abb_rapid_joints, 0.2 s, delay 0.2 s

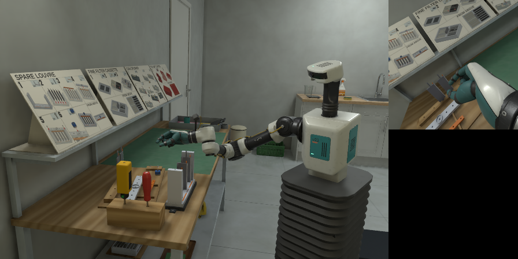R joints 17 56 112 -9 -75 136, 545 -555 191, 91 -19 -36, -16 -98 12, 4, tips 15 33 124, 21 58 125, 7 45 63, -10 43 56, -22 41 51. Torso joints 224. Base. Camera 1362 501 580, -68 -69 -23, -72 70 2
MoveAbsJ [17.2,56.3,111.9,-9.5,-74.9,136.4], vmax, fine, tool0;
g_MoveTo 3.9;
Set_thumb [14.8,32.6,124.0];
Set_index [20.9,58.2,125.4];
Set_middle [6.6,44.9,63.2];
Set_ring [-10.4,43.1,56.1];
Set_little [-21.9,41.5,50.8];
Set_torso [224.3];
Set_base [0.0,0.0,0.0];

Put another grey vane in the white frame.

MoveAbsJ [20.0,64.0,90.6,14.7,-43.0,123.6], vmax, fine, tool0;
g_MoveTo 3.7;
Set_thumb [14.8,32.3,124.1];
Set_middle [6.5,44.7,63.4];
Set_ring [-10.5,43.3,56.0];
Set_little [-21.5,41.5,50.7];
Set_base [0.1,0.0,0.0];
